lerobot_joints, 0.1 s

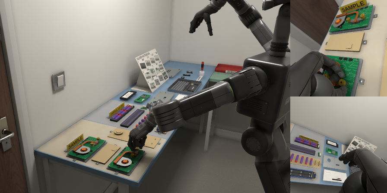R joints 128 15 -72 92 -88 108 -102, 370 7 551, 0 0 -100, 100 0 0, 96, tips 15 -12 123, 21 106 124, 4 106 125, -13 107 122, -28 104 102. L joints 56 68 -84 112 34 -87 120, 393 412 38, 2 -2 -100, -41 -91 1, 17, tips 15 -31 124, 23 -63 126, 6 -63 125, -10 -40 66, -21 -39 59. Torso joints 386. Base. Camera -377 1147 725, 65 -66 -37, -70 -71 3
{"right_j1.pos": 128.3, "right_j2.pos": 14.5, "right_j3.pos": -71.9, "right_j4.pos": 91.9, "right_j5.pos": -88.0, "right_j6.pos": 108.3, "right_j7.pos": -102.2, "right_grip.pos": 100, "right_thumb_x.pos": 14.9, "right_thumb_y.pos": -12.0, "right_thumb_z.pos": 123.1, "right_index_x.pos": 21.1, "right_index_y.pos": 105.6, "right_index_z.pos": 124.2, "right_middle_x.pos": 3.9, "right_middle_y.pos": 106.3, "right_middle_z.pos": 125.3, "right_ring_x.pos": -12.6, "right_ring_y.pos": 106.7, "right_ring_z.pos": 121.6, "right_little_x.pos": -28.2, "right_little_y.pos": 104.3, "right_little_z.pos": 102.2, "left_j1.pos": 55.5, "left_j2.pos": 68.2, "left_j3.pos": -84.1, "left_j4.pos": 112.4, "left_j5.pos": 33.7, "left_j6.pos": -87.0, "left_j7.pos": 120.3, "left_grip.pos": 18, "left_thumb_x.pos": 15.1, "left_thumb_y.pos": -30.9, "left_thumb_z.pos": 123.8, "left_index_x.pos": 23.4, "left_index_y.pos": -63.3, "left_index_z.pos": 125.7, "left_middle_x.pos": 6.0, "left_middle_y.pos": -63.2, "left_middle_z.pos": 124.9, "left_ring_x.pos": -9.7, "left_ring_y.pos": -40.0, "left_ring_z.pos": 66.1, "left_little_x.pos": -21.0, "left_little_y.pos": -39.3, "left_little_z.pos": 59.2, "t1.pos": 386.4, "forward.pos": 0.0, "left.pos": 0.0, "turn_left.pos": 0.0}

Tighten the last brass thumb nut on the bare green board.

{"right_j1.pos": 128.3, "right_j2.pos": 14.5, "right_j3.pos": -71.8, "right_j4.pos": 91.9, "right_j5.pos": -88.0, "right_j6.pos": 108.3, "right_j7.pos": -102.2, "right_grip.pos": 100, "right_thumb_x.pos": 14.9, "right_thumb_y.pos": -12.0, "right_thumb_z.pos": 123.1, "right_index_x.pos": 21.1, "right_index_y.pos": 105.6, "right_index_z.pos": 124.2, "right_middle_x.pos": 3.9, "right_middle_y.pos": 106.3, "right_middle_z.pos": 125.3, "right_ring_x.pos": -12.6, "right_ring_y.pos": 106.7, "right_ring_z.pos": 121.6, "right_little_x.pos": -28.2, "right_little_y.pos": 104.3, "right_little_z.pos": 102.2, "left_j1.pos": 56.3, "left_j2.pos": 58.4, "left_j3.pos": -79.2, "left_j4.pos": 101.0, "left_j5.pos": 46.6, "left_j6.pos": -104.8, "left_j7.pos": 142.0, "left_grip.pos": 18, "left_thumb_x.pos": 14.4, "left_thumb_y.pos": -31.4, "left_thumb_z.pos": 123.9, "left_index_x.pos": 23.3, "left_index_y.pos": -63.3, "left_index_z.pos": 125.7, "left_middle_x.pos": 6.0, "left_middle_y.pos": -63.2, "left_middle_z.pos": 124.9, "left_ring_x.pos": -9.7, "left_ring_y.pos": -40.0, "left_ring_z.pos": 66.3, "left_little_x.pos": -20.8, "left_little_y.pos": -39.8, "left_little_z.pos": 58.5, "t1.pos": 386.6, "forward.pos": -0.1, "left.pos": 0.1, "turn_left.pos": 0.0}
